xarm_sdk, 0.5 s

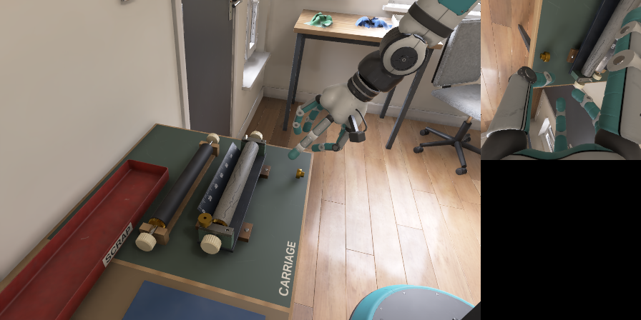R 574 -91 118, 49 -8 -87, 70 -56 44, 41, tips 0 -28 146, 112 -36 130, 17 23 147, -17 24 147, -105 -34 136. Base. Camera 585 516 495, 19 -77 -61, -96 -27 4
arm.set_servo_cartesian([574.4, -91.4, 117.9, 153.1, -12.8, 57.6])
arm.set_gripper_position(222)
arm.move_thumb(0.0, -28.3, 146.3)
arm.move_index(112.0, -36.5, 129.9)
arm.move_middle(16.7, 23.1, 146.5)
arm.move_ring(-17.0, 23.5, 146.6)
arm.move_little(-105.0, -33.9, 136.1)
base.move(0.0, 0.0, 0.0)

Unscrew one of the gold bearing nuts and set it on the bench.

arm.set_servo_cartesian([576.8, -91.9, 112.6, 154.8, -7.7, 64.2])
arm.set_gripper_position(224)
arm.move_thumb(0.0, -27.8, 146.3)
arm.move_index(114.0, -37.1, 127.9)
arm.move_ring(-16.9, 23.1, 146.5)
arm.move_little(-109.2, -35.3, 132.0)
base.move(-0.2, 0.0, 0.0)
